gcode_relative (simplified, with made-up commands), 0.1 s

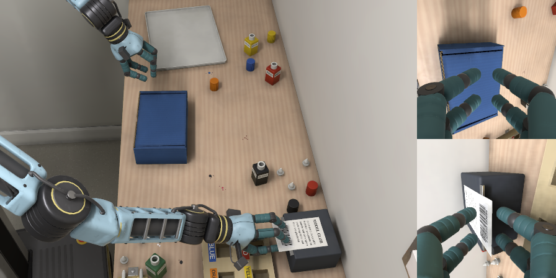R 683 -353 899, 90 -8 -43, -42 4 -90, 22, tips 19 -19 131, 19 20 131, -19 19 131, -19 -19 131. L 462 161 998, 46 -9 -89, 87 -16 47, 12, tips 19 14 131, 19 -14 131, -19 -14 131, -19 15 131. Base. Camera 409 -857 1903, 14 63 -77, 98 -21 0

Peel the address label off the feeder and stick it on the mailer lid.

T1 G91 G1 X0.1 Y-0.2 Z0.8 A0.0 B0.0 C0.0 S12.7
T1 M100 (thumb) 0.0 2.0 0.0
T1 M100 (index) 0.0 -1.8 0.0
T1 M100 (middle) 0.0 -2.1 0.0
T1 M100 (ring) 0.0 1.8 0.0
T2 G91 G1 X0.0 Y0.0 Z0.0 A0.0 B0.0 C0.0 S12.2
